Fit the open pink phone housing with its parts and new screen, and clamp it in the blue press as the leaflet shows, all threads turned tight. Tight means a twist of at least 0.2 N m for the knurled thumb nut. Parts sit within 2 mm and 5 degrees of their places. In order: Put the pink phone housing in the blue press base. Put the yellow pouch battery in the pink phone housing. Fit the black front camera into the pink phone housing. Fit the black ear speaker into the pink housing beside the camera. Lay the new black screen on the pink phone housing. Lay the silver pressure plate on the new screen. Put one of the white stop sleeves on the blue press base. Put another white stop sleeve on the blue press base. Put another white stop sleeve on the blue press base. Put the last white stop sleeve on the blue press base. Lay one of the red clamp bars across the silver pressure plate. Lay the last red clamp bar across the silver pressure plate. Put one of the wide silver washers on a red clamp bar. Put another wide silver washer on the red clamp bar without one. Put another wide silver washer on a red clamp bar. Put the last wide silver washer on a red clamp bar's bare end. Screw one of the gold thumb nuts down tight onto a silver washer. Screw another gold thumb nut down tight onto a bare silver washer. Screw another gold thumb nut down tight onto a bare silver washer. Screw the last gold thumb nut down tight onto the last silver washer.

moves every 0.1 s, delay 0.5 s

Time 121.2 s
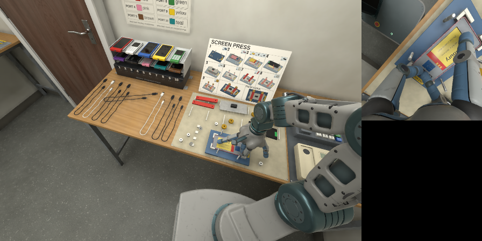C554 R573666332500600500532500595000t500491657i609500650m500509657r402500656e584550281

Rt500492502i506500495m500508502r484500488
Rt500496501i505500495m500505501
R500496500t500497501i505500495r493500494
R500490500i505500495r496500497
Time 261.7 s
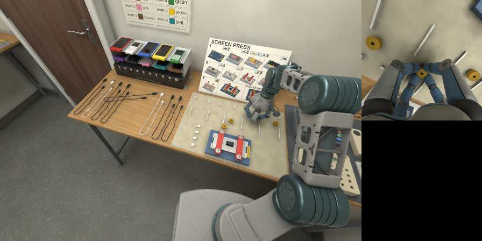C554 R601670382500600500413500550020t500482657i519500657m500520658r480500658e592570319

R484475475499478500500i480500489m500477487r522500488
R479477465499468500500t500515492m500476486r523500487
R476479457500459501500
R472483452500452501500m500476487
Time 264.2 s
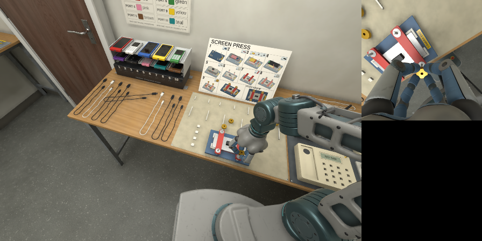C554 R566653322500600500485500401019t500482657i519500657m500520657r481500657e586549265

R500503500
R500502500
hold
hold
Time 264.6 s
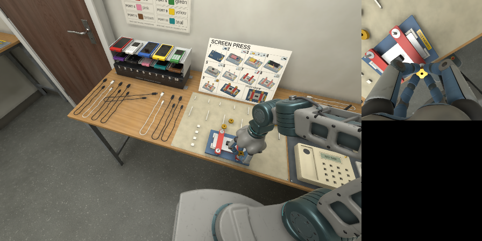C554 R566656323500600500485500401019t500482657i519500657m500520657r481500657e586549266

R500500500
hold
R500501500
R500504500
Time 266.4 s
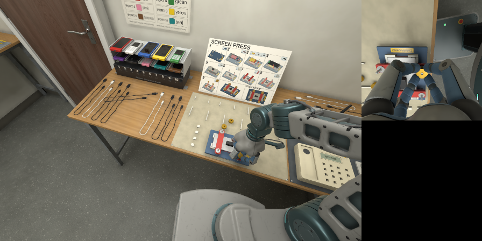C554 R566660323500600500407500464019t500482657i519500657m500520657r481500657e584550268

R500503500500559500500
R500503501500560501500e496504499
R500503501500560501500i479501488m499476487r522501488
R500503500500560500500i479501488m499476487r522501488
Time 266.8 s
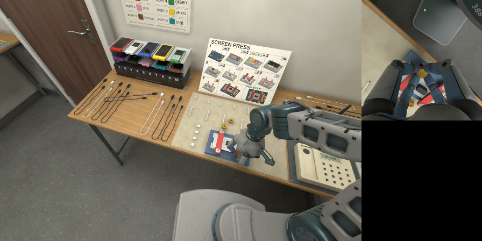C554 R566660323501600500412501547019t500482657i519500657m500520657r481500657e583551268

R500503501500559500500i479501488m499476487r522501488
R500503501500559500500i479501488m499476487r522501488
R500503501500559500500i479501488m499476487r522501488
R500503501500560500500i479501488m499476487r522501488e501500502
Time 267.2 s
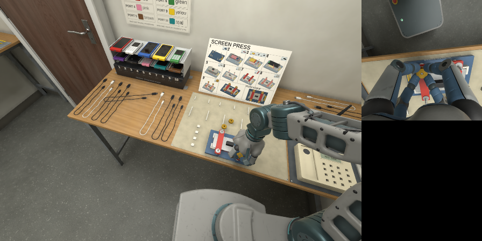C554 R566660322500600500477500597019t500482657i519500657m500520657r481500657e582552267

R500503500501560500500i479501488m499476487r522501488
R501503500501559500500i479501488m499476487r522501488
R501503500500559500500i479501488m499476487r522501488
R501503500500560500500i479501488m499476487r522501488
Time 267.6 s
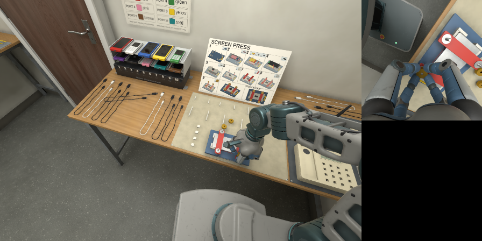C554 R566660322501600500557500582019t500482657i519500657m500520657r481500657e581553267

R501503500500560500500i479501488m499476487r522501488
R500503500500560500500i479501488m499476487r522501488
R500503500500556500500t500511495i484501492m499482491r517501492
R500503500500539500500t500504498i494500497m500494497r506500497
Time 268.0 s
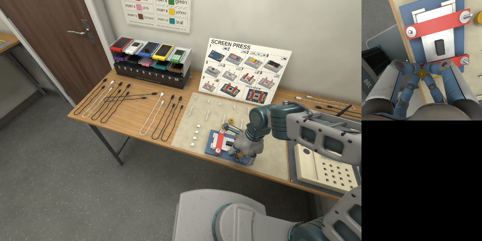C554 R566660323501600500599499511019t500482657i519500657m500520657r481500657e581552266

R500503500500519500500t500499500i501500500m500501500r499500500
R500503500500507500500t500497500i503500500m500503500r497500500
Rt500495500i505500500m500505500r495500500
Rt500488500i512500500m500510500r489500500
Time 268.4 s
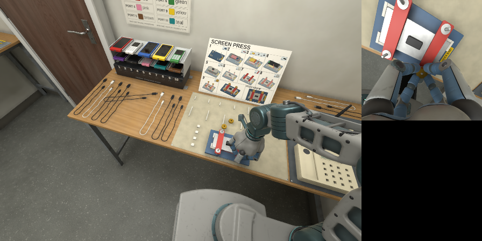C554 R566660323500600500574500433019t500482657i519500657m500520657r481500657e581553266

Rt500490500i509500501m500508500r492500500
Rt500494500i505500501m500504500r495500500
R500500500500492500500i501500500
R500500499500470500500
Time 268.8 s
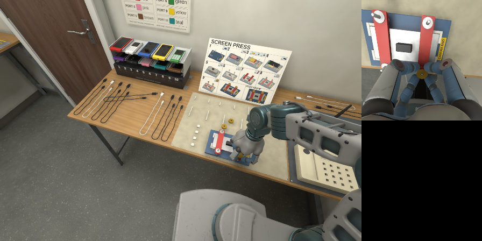C554 R566660323500600500553500415024t500480658i521500657m500523658r478500658e580554266

R500500499500450500500
R501500500500441500500
R501500500500439500500
R500500500500438500500
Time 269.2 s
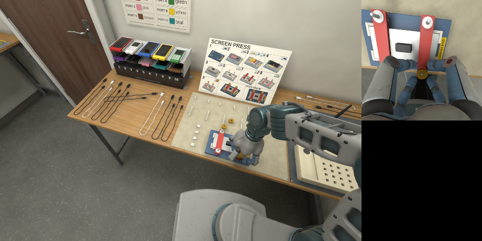C554 R566661323500600500554500416042t500470658i530500658m500531658r470500658e580554266

R500499500500438500500
R500500500500438500500
R500500500499439500500
R499500500499439500500
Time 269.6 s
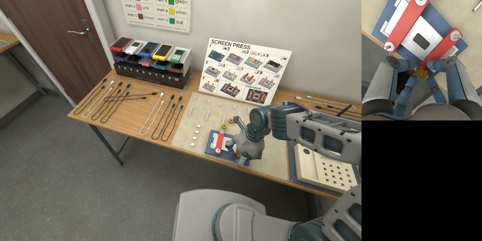C554 R566661322500600500596500471042t500470658i530500657m500530658r470500658e581553267

R500500500500439500500
R500500500500438500500
R500500500500438500500e499500500
R500500500500439500500
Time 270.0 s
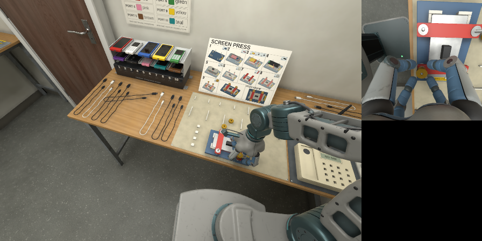C554 R566660322500600500583500557042t500470658i530500657m500530658r470500658e583551268

R500500499500439500500
R500500501500439500500
R500501501500439499500
R500500500500438499500
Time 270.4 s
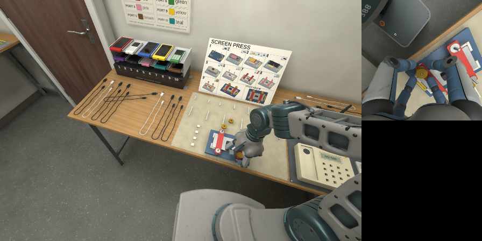C554 R566660322500600500508500600042t500470658i530500657m500530658r470500658e584550269

R500500500500438500500
R500500500500439500500
R500500500500439500500
R500500500500439500500
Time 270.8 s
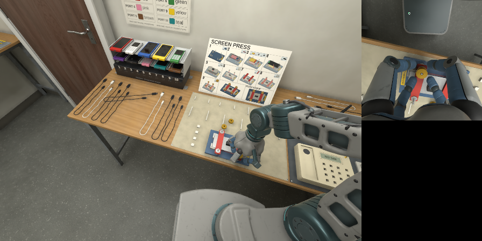C554 R566661322500600500428500570042t500470658i530500657m500530658r470500658e584550269

R500500500500438500500
R500500500500438500500
R499500500500439500500t500505500i496500500m500494500r505500500
R500500500500439500500
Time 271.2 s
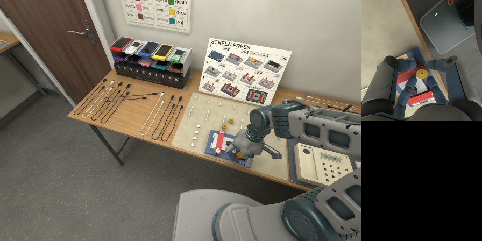C554 R566661322500600500401500488042t500470658i530500657m500530658r470500658e585550270

R500500500500446500500t500505500i496500500m500494500r505500500
R500500500500468500500t500505500i496500500m500494500r505500500
Rt500505500i496500500m500494500r505500500
Rt500505500i496500501m500494500r505500500
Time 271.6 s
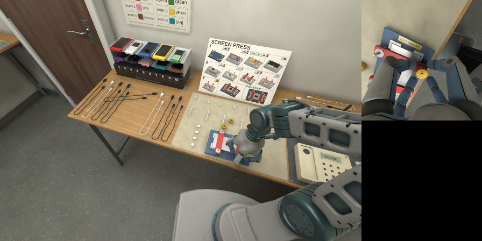C554 R566661323500600500447499415042t500470658i530500657m500530658r470500658e585549271

Rt500505500i496500500m500499499r505500500
Rt500500499i495500500r501500500
R500500500500517500500t500502499i498500499m500496498r502500499
R500500500500541500500t500508496i490500495m500486494r511500494
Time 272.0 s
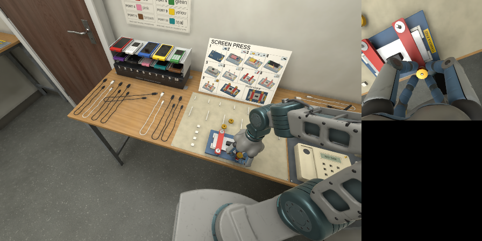C554 R566661322500600499506499400027t500477658i525500657m500523658r476500658e585549271

R500500500500556499500t500514494i482500491m500479490r520500490
R500500500500560499500t500516492i478500488m500476487r523500487e498502496
R500499500500561500500r522500488
R500499500501561500500
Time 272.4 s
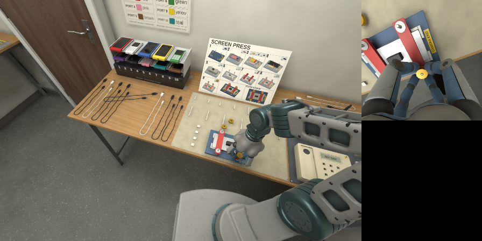C554 R566661322500600499503499400025t500479658i522500658m500522658r479500658e585549271

R500499500500561500500i480500489m500477488
R500499500500561500500
R500499500500561500500
R500499500500561500500
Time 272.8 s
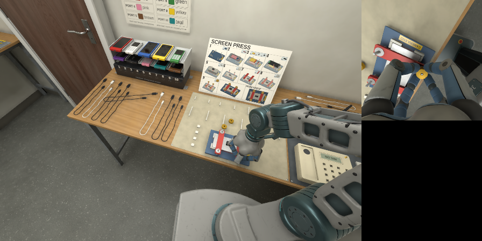C554 R566661322500600499432500427020t500481657i519500657m500519657r481500657e585549270

R500499500500561500500
R500499500500561500500
R500499500500561500500e497502497
R500499500500561500500
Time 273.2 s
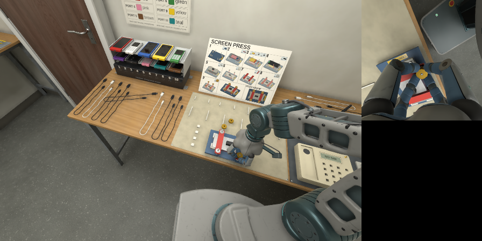C554 R566661322500600500400500506019t500481657i519500657m500519657r481500657e585550270

R500499500500561500500
R500499500500561500500
R500499500500561500500
R500499500500560500500
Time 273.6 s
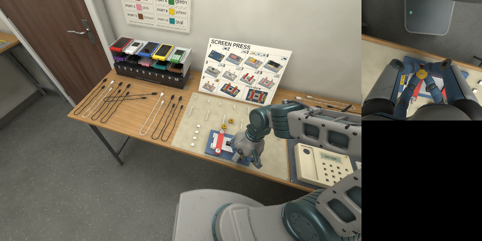C554 R566661322500600500441500581019t500481657i519500657m500519657r481500657e584550270

R500499500500560500500e497503496
R500499500500561500500
R500499500501561500500
R500499500500561500500
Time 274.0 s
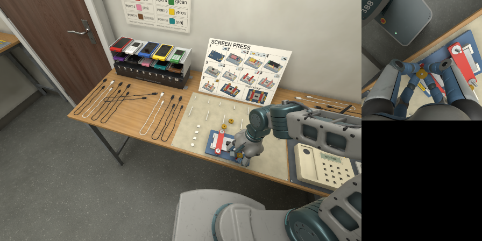C554 R566661322500600500525500597019t500481657i519500657m500519657r481500657e583551269

R500499500500561500500
R500499500500561500500
R500499500501561500500e496503494
R500499500501560500500t500513494i481500490m499479489r520500490
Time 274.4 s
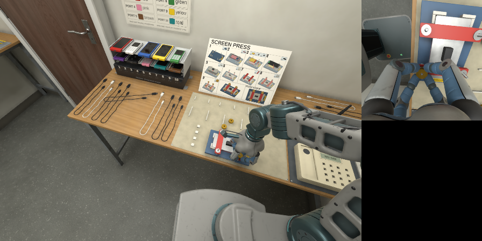C554 R566661323500600499590500543019t500481657i519500657m500519657r481500657e583552268

R500498500500545500500t500506497i491500496m500490496r509500496
R500499500500524500500t500499500i501500500m500501500r499500500
R500499500500509500500t500497500i503500500m500503500r497500500
R500499500500503500500t500496500i504500500m500504500r496500500
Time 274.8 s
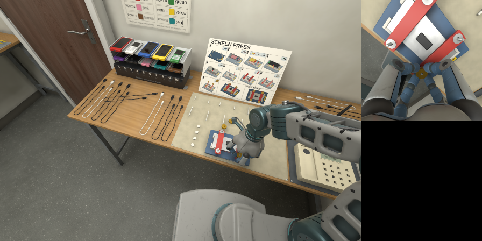C554 R566661322500600499591499457019t500481657i519500657m500519657r481500657e582552268

Rt500491500i509500500m500510500r491500500
Ri508500500
Rm500506499
R500500500500497500500
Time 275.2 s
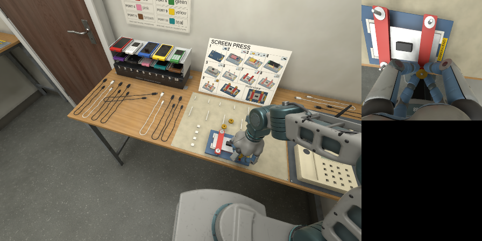C554 R566661322500600500556500417022t500480657i521500657m500521658r479500657e581553266

R500500500500478500500
R500500500500455500500
R500500500500441500500
R500500500500438500500
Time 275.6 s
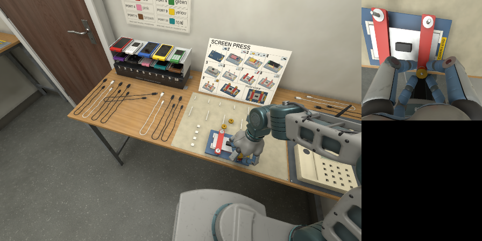C554 R566661322500600499554499416040t500471657i529500657m500529658r472500657e581553266

R500500500500439500500e501499500
R500500500500439500500
R500500500500439500500
R500500501499438500500
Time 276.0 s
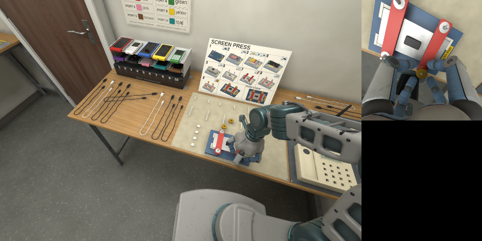C554 R566661322500600500584500446041t500470657i530500657m500530657r470500658e581553267

R500500500499438500500
R500500499500439500500
R500500500500439500500
R500500500500439500500
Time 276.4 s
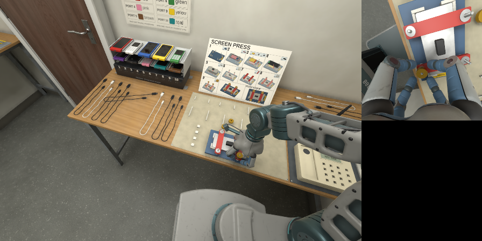C554 R566661322500600500595500532042t500470657i530500657m500530657r470500658e582552268

R500500500499438500500
R500500500499438500500
R500500501500439500500
R500500500500439500500e499501498
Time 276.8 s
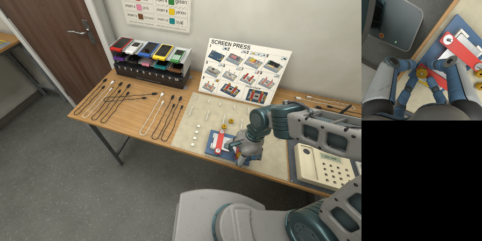C554 R566661322500600500535500594042t500470657i530500657m500530657r470500658e583551269

R500500500500439500500
R500500499500439500500
R499500501500439500500
R500500500500439500500
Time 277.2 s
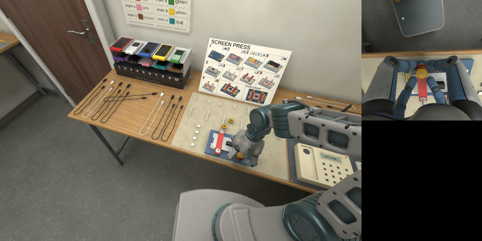C554 R566661322500600499449500586042t500470657i530500657m500530657r470500658e584550270

R500499500500438500500
R500500500500438500500
R500500500500439500500
R500500500501439500500t500505500i496500500m500497500r505500500
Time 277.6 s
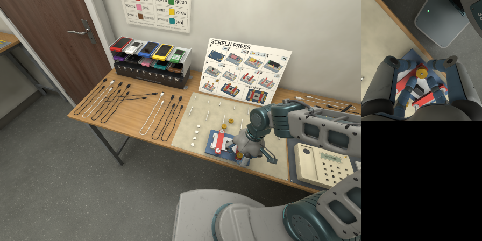C554 R566661322500600499401500516042t500470657i530500657m500530657r470500658e584550269

R500500500501439500500
R500500500500441500500t500505500i496500500m500496500r505500500
R500500500500461500500t500505500i496500500m500496500r505500500
R500500500500484500500t500505500i496500500r505500500
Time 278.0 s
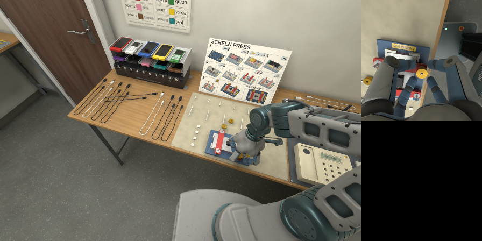C554 R566661322500600499426499433042t500470657i530500657m500530657r470500658e585550270

Rt500505500i496500500m500496500r505500500
Rt500505500i496500500m500496500r505500500
Rt500499500i496500501r501500500
R500500499500511500500t500499499i498500500m500496500
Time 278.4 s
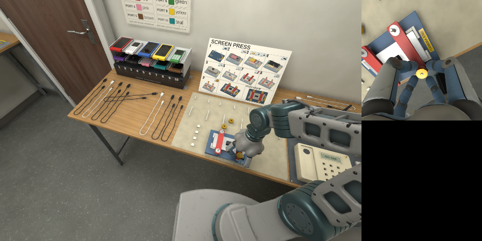C554 R566661322500600500501500400033t500475657i526500657m500527657r475500658e585549270

R500500499500534500500t500506497i494500497m500494498r509500496
R500500500500553500500t500513495i486500493m500487494r517500492
R500500500500560500500t500518492i479500488m500481489r524500487
R500500500500561500500t500516492
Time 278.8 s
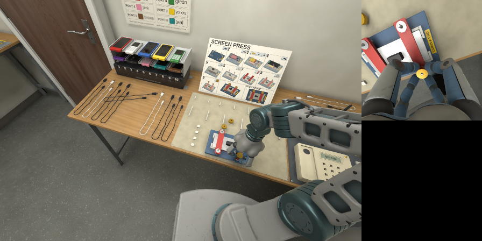C554 R566661323500600500507500400025t500480658i522500657m500523657r479500658e585549270

R500499500500561500500e497502498
R500499500499561500500t500514493
R500499499500561500500
R500499500500561500500
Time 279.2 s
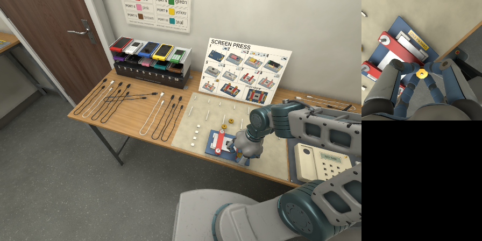C554 R566661322500600500455500410020t500481657i520500657m500520657r481500657e585549270

R500499500500561500500
R500499500500561500500
R499499500500561500500
R499499500500561500500
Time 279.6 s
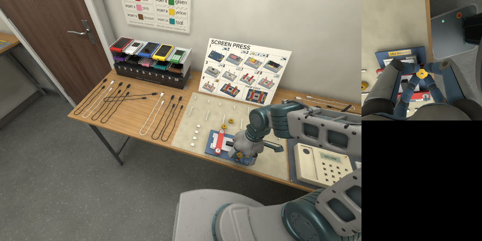C554 R566661323500600500403500477020t500481657i520500657m500520656r481500657e584550270

R500499500500561500500e498503496
R500499500500561500500
R500499500501561500500
R500499500501561501500
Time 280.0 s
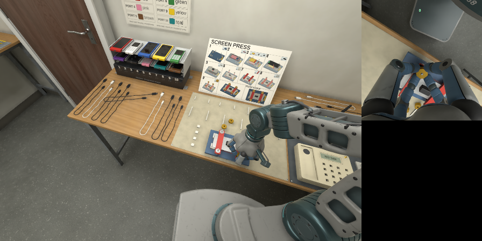C554 R566661322501600500421501561020t500481657i520500657m500520656r481500657e584550270

R500499500501561500500i480499489r522499488
R500499501500561500500i480499489r522499488
R500499501500561500500i480499489r522499488
R500499500501561500500i480499489r522499488e497503495
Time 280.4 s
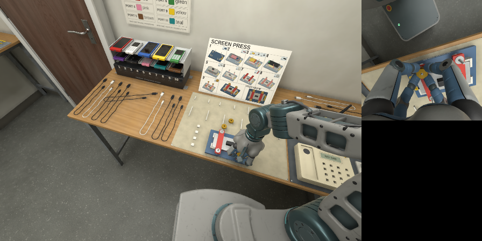C554 R566661323501600499496501600020t500481657i520500657m500520656r481500657e584551269

R500499500501561500500i480498489r522498488
R500499500501561500500i480498489r522498488
R500499501500561500500i480498489r522498488
R500498500500561500500i480498489r522498488
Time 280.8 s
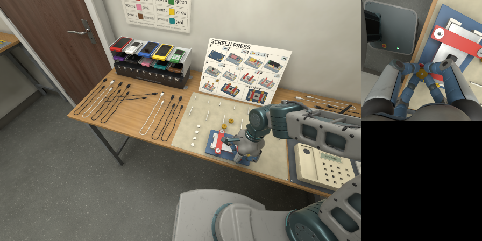C554 R566661322501600499575500567020t500481657i520500657m500520656r481500657e583551269

R501499500501561500500i480498489r522498488e496503495
R501499500501552500500t500508496i489499494m500490495r512499494
R500498500500532500500t500501500i499500500m500499500r501500500
R500499500500513500500t500498500i502500500m500502500r498500500
